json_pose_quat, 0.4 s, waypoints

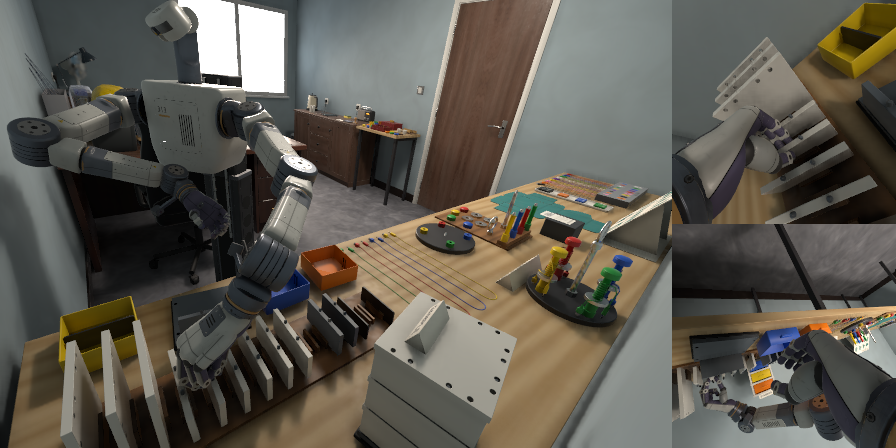R 341 239 910, 73 68 1, -48 52 -71, 27, tips 15 26 125, 21 67 125, 4 68 125, -12 69 122, -28 71 109. L 674 477 851, 0 0 -100, -78 63 0, 8, tips 15 -35 125, 22 -58 126, 4 -58 125, -10 -40 66, -21 -39 59. Base. Camera 956 738 1314, -87 -21 -44, -27 96 8
{"right": {"position": [0.341, 0.239, 0.910], "rotation": [0.710, -0.491, 0.504, -0.014], "gripper": 0.027, "thumb": [0.015, 0.026, 0.125], "index": [0.021, 0.067, 0.125], "middle": [0.004, 0.068, 0.125], "ring": [-0.012, 0.069, 0.122], "little": [-0.028, 0.071, 0.109]}, "left": {"position": [0.674, 0.477, 0.851], "rotation": [0.000, 0.432, -0.902, 0.000], "gripper": 0.008, "thumb": [0.015, -0.035, 0.125], "index": [0.022, -0.058, 0.126], "middle": [0.004, -0.058, 0.125], "ring": [-0.010, -0.040, 0.066], "little": [-0.021, -0.039, 0.059]}, "base": [0.000, 0.000, 0.000]}

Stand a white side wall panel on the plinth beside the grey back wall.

{"right": {"index": [0.021, 0.068, 0.126], "middle": [0.004, 0.068, 0.124], "little": [-0.027, 0.071, 0.109]}, "left": {"gripper": 0.000, "thumb": [0.015, -0.044, 0.122], "index": [0.020, -0.054, 0.124], "middle": [0.005, -0.054, 0.124]}}
